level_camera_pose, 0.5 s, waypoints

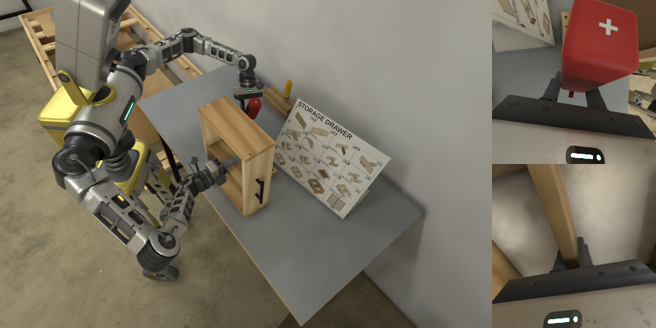R -34 811 619, 81 0 59, 0 -100 0, 15. L 13 810 864, 5 89 -45, -93 -12 -34, 42. Base. Camera 1001, 0 80 60, 100 0 0
R492703405581500559500400500015 L503702466505589455407488466042 B500500500

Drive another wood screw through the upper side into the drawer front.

R492703405580500559500400500000 L510704441485572433402498520001
